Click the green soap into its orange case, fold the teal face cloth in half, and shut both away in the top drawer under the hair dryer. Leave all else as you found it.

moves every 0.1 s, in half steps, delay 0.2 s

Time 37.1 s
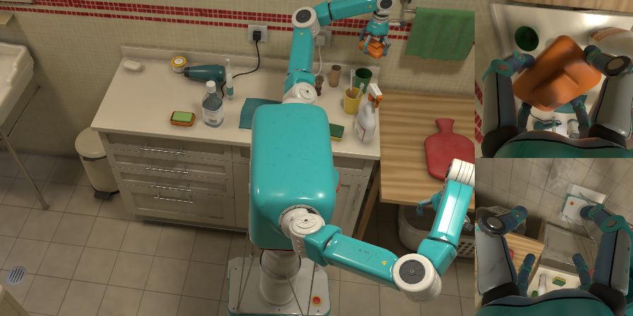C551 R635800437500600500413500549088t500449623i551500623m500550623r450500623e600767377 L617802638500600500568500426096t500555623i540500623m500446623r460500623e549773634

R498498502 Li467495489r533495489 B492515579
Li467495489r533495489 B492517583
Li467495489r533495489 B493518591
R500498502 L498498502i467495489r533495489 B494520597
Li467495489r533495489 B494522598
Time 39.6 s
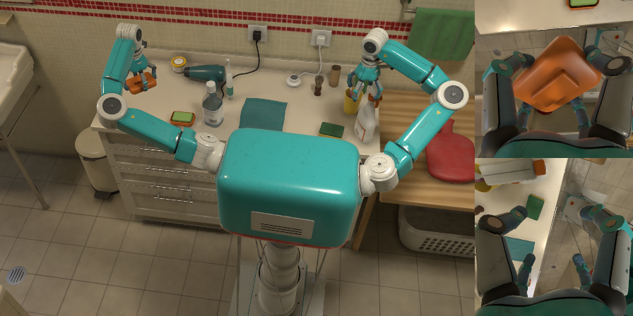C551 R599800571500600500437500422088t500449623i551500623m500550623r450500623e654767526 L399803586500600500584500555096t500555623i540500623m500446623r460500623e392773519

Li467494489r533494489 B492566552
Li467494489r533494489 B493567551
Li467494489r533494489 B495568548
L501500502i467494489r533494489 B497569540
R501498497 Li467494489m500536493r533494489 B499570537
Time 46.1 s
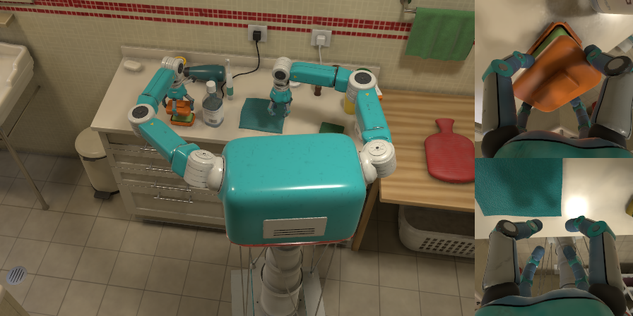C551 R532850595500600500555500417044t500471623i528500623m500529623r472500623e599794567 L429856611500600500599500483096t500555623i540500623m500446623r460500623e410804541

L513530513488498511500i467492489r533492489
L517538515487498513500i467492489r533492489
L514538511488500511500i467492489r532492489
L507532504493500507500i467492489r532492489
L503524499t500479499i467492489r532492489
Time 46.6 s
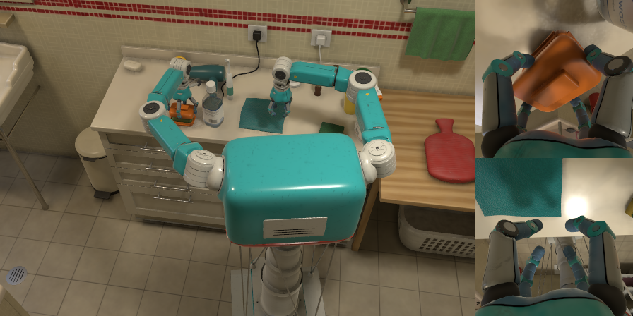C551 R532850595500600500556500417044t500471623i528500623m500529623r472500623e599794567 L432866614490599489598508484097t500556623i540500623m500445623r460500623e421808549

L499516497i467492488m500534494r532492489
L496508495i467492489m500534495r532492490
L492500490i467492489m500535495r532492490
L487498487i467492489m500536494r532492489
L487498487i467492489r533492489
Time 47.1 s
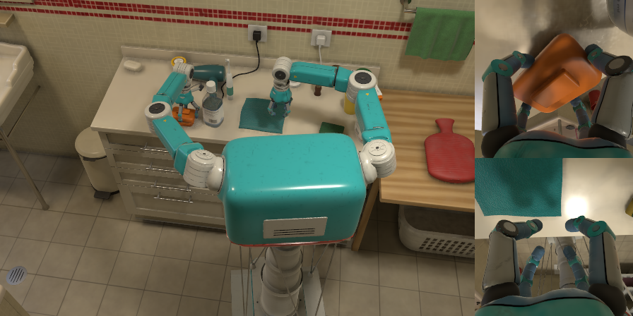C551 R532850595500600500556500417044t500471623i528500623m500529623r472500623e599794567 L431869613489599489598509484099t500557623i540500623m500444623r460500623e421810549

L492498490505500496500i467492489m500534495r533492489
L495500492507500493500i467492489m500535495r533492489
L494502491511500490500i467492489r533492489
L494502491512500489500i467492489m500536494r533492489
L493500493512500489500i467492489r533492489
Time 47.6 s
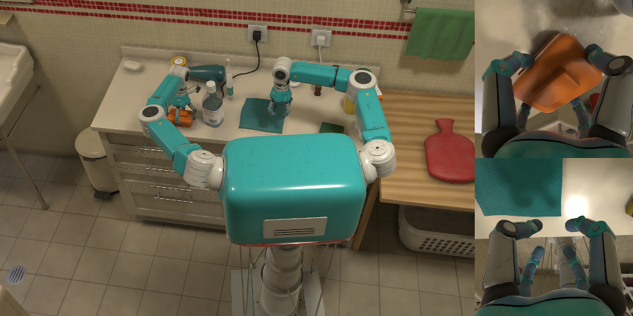C551 R532850595500600500556500417044t500471623i528500623m500529623r472500623e599794567 L429870611494600494599505484099t500557623i540500623m500444623r460500623e415810544

L496502495508500491500i467492489m500535495r533492489
L498508496i467492489r533492489
L499514497i467492489m500536494r533492489
L499522497500500500500i467492489r533492489
L499526497i467492489r533492489
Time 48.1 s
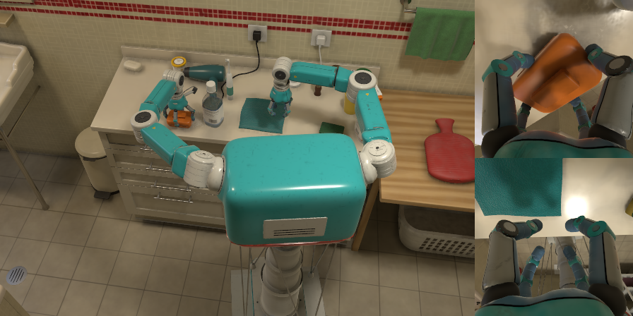C551 R532850595500600500556500417044t500471623i528500623m500529623r472500623e599794567 L428871611500600500599500484099t500557623i540500623m500444623r460500623e411811540

Lt500473498m500537496
L499524497
hold
hold
L499514497
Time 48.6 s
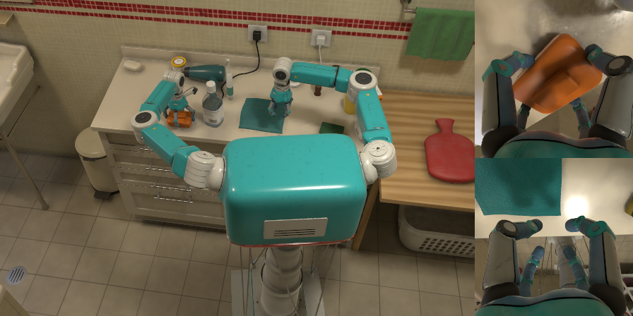C551 R532850595500600500556500417044t500471623i528500623m500529623r472500623e599794567 L429871611500600501599500484099t500557623i540500623m500444622r460500623e411812541

L499504497
L499488497
L499472497
L499464497
L501468498
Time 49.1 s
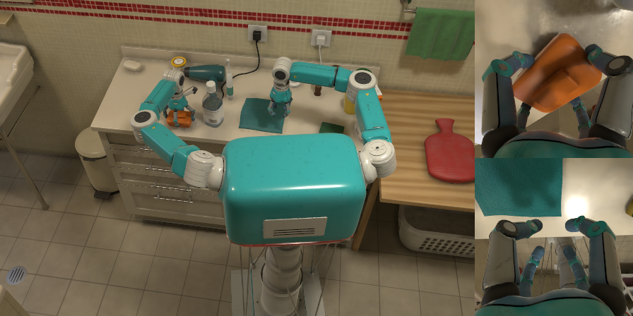C551 R532850595500600500556500417044t500471623i528500623m500529623r472500623e599794567 L428869611500600500599500484099t500556623i540500623m500444623r460500623e411810540

L501482498
hold
hold
hold
L499502497
L499510497
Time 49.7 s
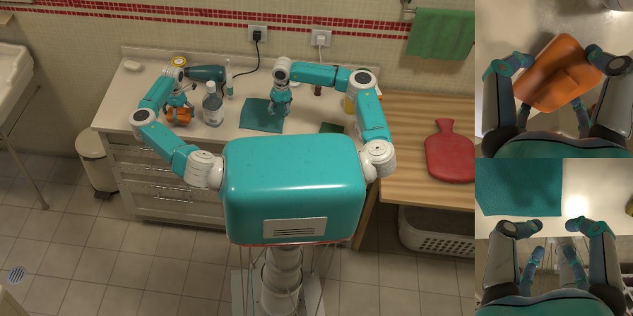C551 R532850595500600500556500417044t500471623i528500623m500529623r472500623e599794567 L428865611500600500599500484099t500556623i540500623m500444623r460500623e410809540

L501518498
L501520498
L501518498
L501514498t500480500i475500493m500529498r525500493
L501506498t500493501i491500499m500510501r509500499
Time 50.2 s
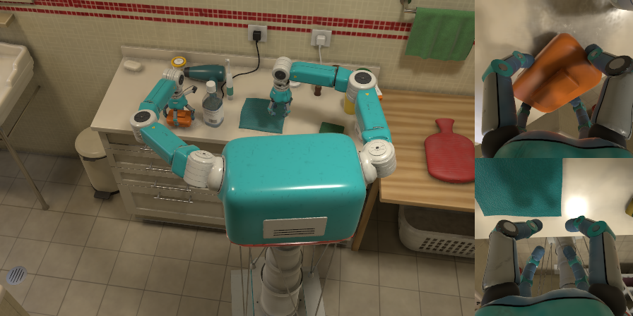C551 R532850595500600500556500417044t500471623i528500623m500529623r472500623e599794567 L428871611500600500599500484099t500557623i540500623m500444623r460500623e411811540

Lt500501500i501500500m500499500r499500500
Lt500502500i502500500m500498500r498500500
L499504497t500503500i503500500m500497500r497500500
Lt500503500i504500500m500496500r497500500
Lt500509499i520500500m500489500r480500500
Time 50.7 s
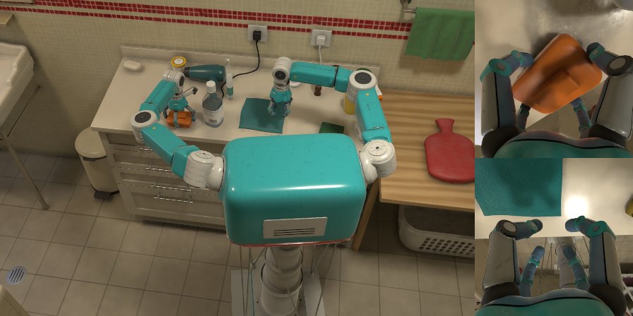C551 R532850595500600500556500417044t500471623i528500623m500529623r472500623e599794567 L428872611500600500599500484106t500560623i544500623m500441623r457500623e411812540

Lt500511500i522500500m500487500r477500500
Lt500506500m500492500
Lt500499501m500501500
Lm500505501
Lm500504500r499500500
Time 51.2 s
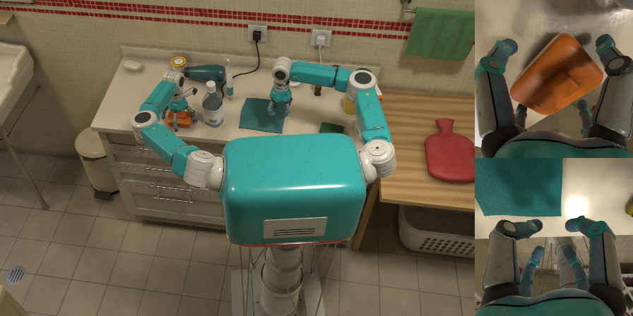C551 R532850595500600500556500417044t500471623i528500623m500529623r472500623e599794567 L428872611500600500599500484124t500568623i565500623m500431623r434500623e411812540

Lt500499500m500502500
hold
hold
L500480500
L501460498
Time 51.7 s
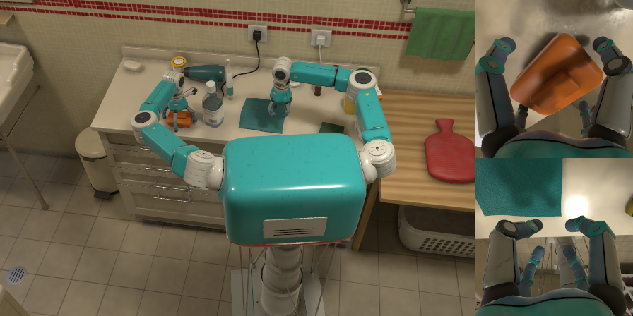C551 R532850595500600500556500417044t500471623i528500623m500529623r472500623e599794567 L428872611500600500599500484120t500567623i566500623m500434623r433500623e411812540

L500434496
L500414488
L498408468
L497412448t500499500i499500500m500501500r501500500
L497418432500498500500t500495502i493500502m500507502r507500502
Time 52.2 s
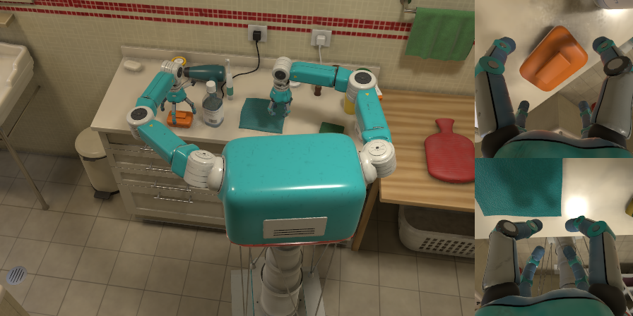C551 R532850595500600500556500417044t500471623i528500623m500529623r472500623e599794567 L428852606500600500599500484120t500567623i566500623m500434623r433500623e407803538

L501424423500496500500t500497500i497500500m500503500r503500500
L513436426498492499500t500495501i493500501m500507501r507500501
L527448437498488499500t500489501i483500502m500516502r517500502
L537462455498486499500t500499499i501500499m500499499r500500499
L542476470498486499500t500496500i492500500m500508500r508500500
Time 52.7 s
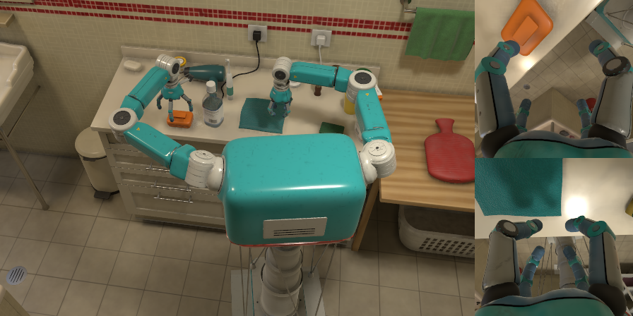C551 R532850595500600500556500417044t500471623i528500623m500529623r472500623e599794567 L431836589500600501599500490103t500559624i557500625m500442625r442500625e397794526

L543486480499486502500t500503499i504500498m500496498r496500498
L544490485500486500500t500499500i498500500m500502500r502500500
L545494488500486500500t500489500i485500499m500514499r515500499
L546496491500484500500t500494499i497500499m500502499r502500499
L545498492500484500500t500496499m500501499r500500499
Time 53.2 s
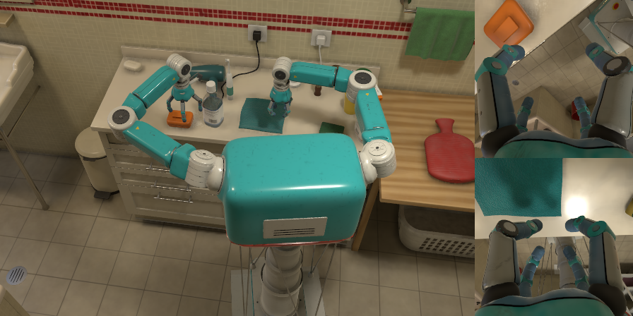C551 R532850595500600500556500417044t500471623i528500623m500529623r472500623e599794567 L443832584500600500600500504094t500555624i551500624m500448624r448500624e399793528

L546498493498486499500t500495499i496500499m500504499r504500499
L546496493500486500500t500501500i500500499m500501500r501500500
L546496493500486500500t500498500i494500500m500505500r506500500
L545498492500484500500t500490499i483500498m500516498r516500498
L545498492500484500500t500495500i497500500m500504500r504500500
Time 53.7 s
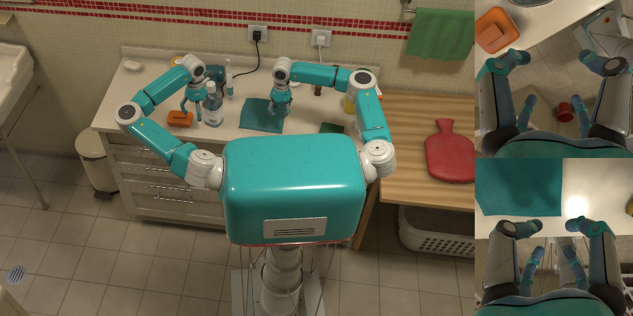C551 R532850595500600500556500417044t500471623i528500623m500529623r472500623e599794567 L456833582500600500598500519082t500549623i545500623m500454623r455500623e403794534

L546496493500486500500t500496500
L546496493500486500500t500497501i503500501m500498501r498500501
L545498492500484500500t500497500
L545498492500484500500t500497500i496500500m500504500r504500500
L546498493501486498500t500497499i495500499m500505499r506500499e523496524
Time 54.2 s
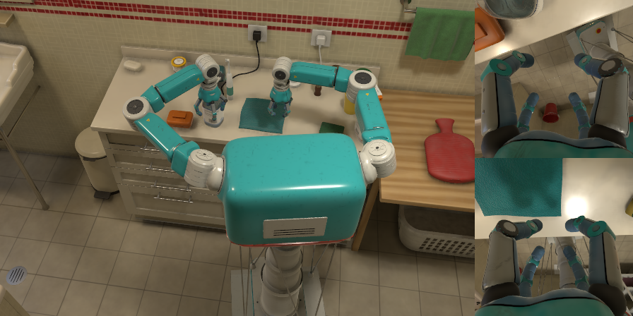C551 R532850595500600500556500417044t500471623i528500623m500529623r472500623e599794567 L469833581500600499594501534068t500541623i541500623m500459623r460500623e410794540

L547498496501486498500t500490498i486500497m500514497r515500497
L546502498500486500500t500495500i496500500m500504500r503500500
L546506502500486500500i497500500m500504500r504500500
L548508511502484501500t500491499i488500498m500513497r513500497
L547514520502484501500t500496501i497500501m500503501r503500501
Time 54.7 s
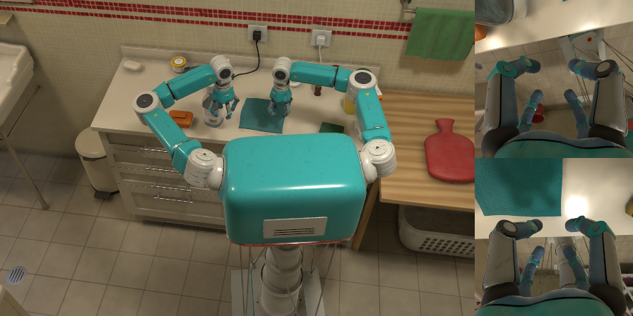C551 R532850595500600500556500417044t500471623i528500623m500529623r472500623e599794567 L480834581500600500589500545053t500534623i532500622m500467623r468500623e418794547

L545528537500486500500t500499500i501500501m500499501r499500501
L543542555500490500500t500497500i496500500m500504500r503500500
L532550569500494500500t500499501i501500501m500499501r498500501
L520552574t500499500
L510542560503498499500r497500501
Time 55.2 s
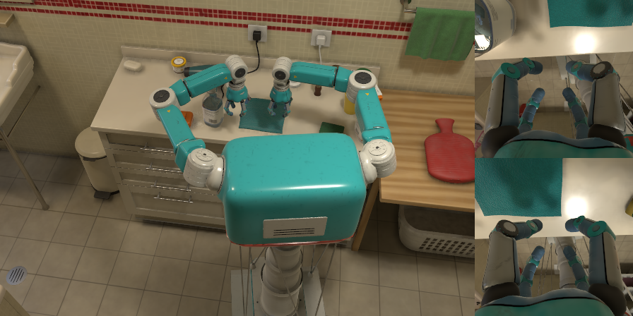C551 R532850595500600500556500417044t500471623i528500623m500529623r472500623e599794567 L492845595500600499584501555041t500528623i527500623m500474623r474500623e431799555

L506526539
L503510518m500499500
hold
hold
hold
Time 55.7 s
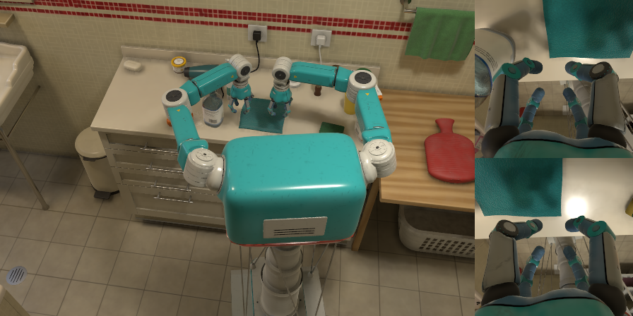C551 R532850595500600500556500417044t500471623i528500623m500529623r472500623e599794567 L494850603500600500583500555044t500529623i529500623m500471623r472500623e438802557

R499510497 L501508498
R499524497 L501524498
R499546497 L501544498
R500562500 L501558498
R498572499 L502566501
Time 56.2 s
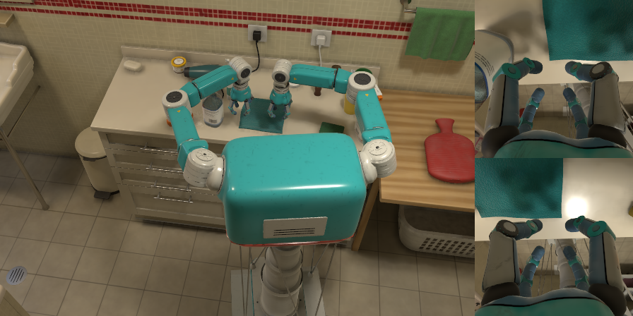C551 R532856595500600500555500417044t500471623i528500623m500529623r472500623e599797567 L494856603500600500583500555044t500529623i529500623m500471623r472500623e438805557

R499572497 L503568499
R499562497 L501560498
R499552497 L501550498
R501538498 L501534498
R501524498 L501522498
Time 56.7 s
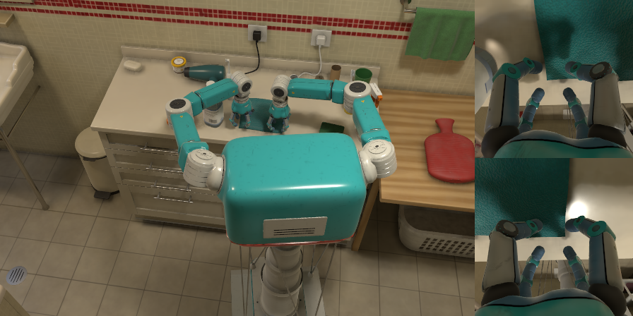C551 R532874595500600500556500417044t500471623i528500623m500529623r472500623e598807567 L494873604500600500583500555044t500529623i529500623m500471623r472500623e440814556

R499510497 L499510497
Lt500501501
R501502498
Rt500503501i496500500m500496500r504500500 Lt500498501i495500500m500505500r505500500
Rt500508501i492500500m500492500r508500500 Lt500491501
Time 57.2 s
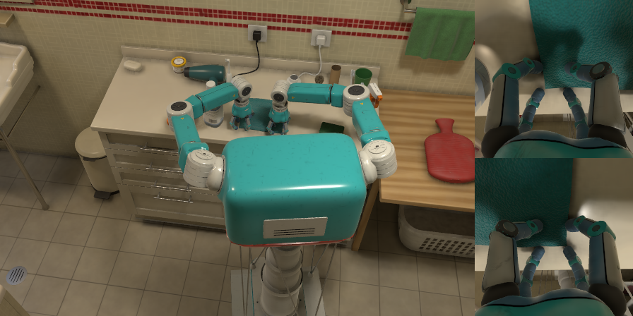C551 R532877595500600501556501417043t500472622i529500623m500529623r472500623e597809566 L494875604500600501583499555043t500528622i529500623m500471623r472500623e440815556

R501502498t500508498i487500496m500487496r513500496 Li495500500m500506500r506500500
Rt500517492i476500488m500475488r525500488 L497506498t500501500i494500500m500506500r506500500
Rt500523488i470500482m500470482r530500482 Li495500500m500506500r505500500
Rt500518490i477500486m500477486r522500486 Lt500494498i493500497m500507497r507500497
Rt500514493i483500490m500482489r516500491 Lt500484495i483500491m500517491r518500491
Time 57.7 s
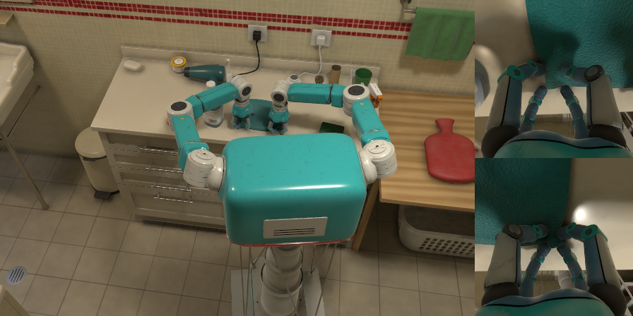C551 R532878595500600500556501417011t500486619i510500616m500510617r492500616e597809566 L495875604501600501583499555031t500524622i521500623m500480623r480500624e440815556

Rm500482489 Lt500477490i474500484m500525484r526500483
Ri483500490 Lt500479489i477500485m500523485r524500484
Rt500513493i483500490m500482489r515500491 Lt500486492i485500491m500515491r515500490
Ri482500490r516500491 Lt500486493r515500491
Rt500515492i481500489m500480488r517500490 Lt500485492i483500490m500516490r517500489
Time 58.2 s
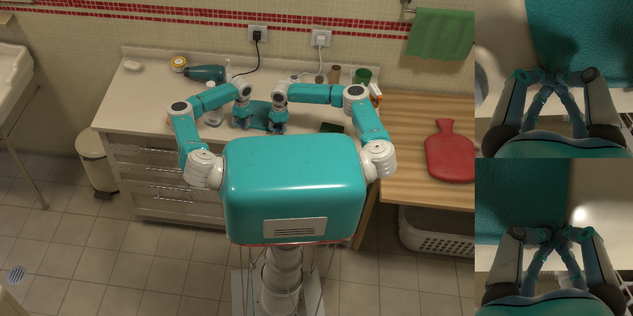C551 R532877595499600500556500417011t500486620i510500618m500510618r491500617e597809566 L495876604501600500583499555009t500513620i509500617m500491617r491500617e440815556

Ri481500488m500480487r518500489 Lt500484491i483500489m500517489r518500488
Rt500516491i480500487m500479486 Li482500488m500518488
Rr519500488 Lt500483490r519500487
hold
Rt500516490i479500486
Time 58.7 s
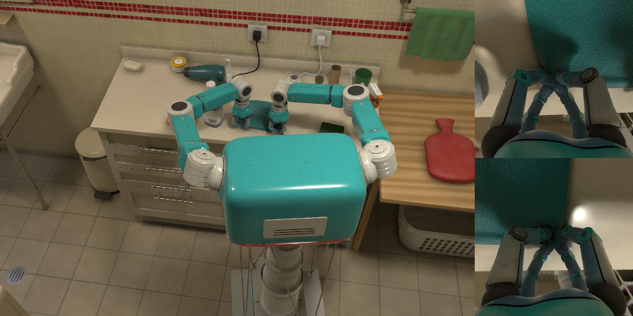C551 R531877595499600500556501417011t500486621i510500618m500510619r492500618e597809566 L495876604501600501583499555008t500513620i509500618m500491618r492500618e440815556

R504496498m500478485 L495500497i481500488m500518488
R503482495 L493486493
R502464489 L493466489
R501442479t500517490r520500487 L493442481m500519487
R500428469 L493426470i481500487
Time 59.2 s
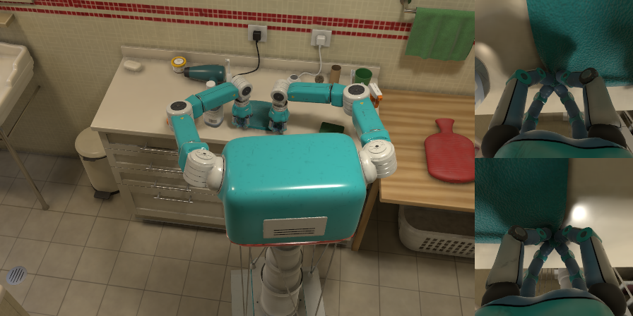C551 R531874594500600500556500417011t500486621i510500619m500510619r492500618e598807567 L495873603500600500583500555008t500513621i509500618m500491618r492500618e439814556

R498424454 L491422454500498500500
R494428437498498499500 L488428436499496502500
R490438421501496498500 L483438417499496502500
R489448408501496498500 L480448403499494502500
R488454401498496499500i478500485 L480454396
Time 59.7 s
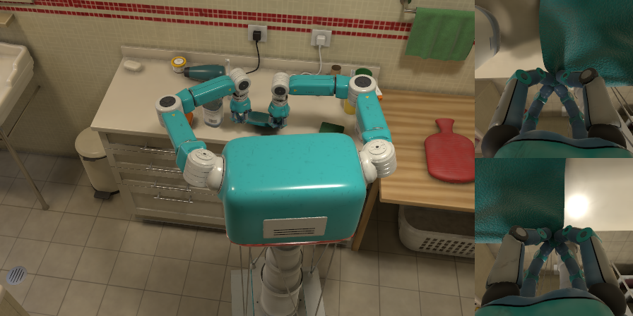C551 R529857581500600500557501418010t500487621i510500619m500510620r492500618e601797567 L493855588500600500582500557008t500513621i509500618m500491618r492500618e429805553

R488460401498494499500 L482458397499494502500
R490480414 L484478408497494501500
R493504435498496499500 L486504428497494501500
R501532484 L494530480
R509546534 L502546534
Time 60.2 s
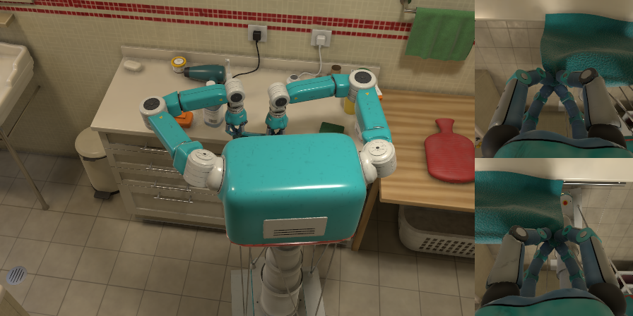C551 R526850558499600500560500420010t500487621i510500619m500510620r492500618e598794567 L489849564501600500580500561008t500513621i509500618m500491618r492500618e418803547

R515534571 L508536571
R516512588501500498500 L510514586
R516500592 L511500592502500501500
R517496593 L510498593
R519496594 L511496596
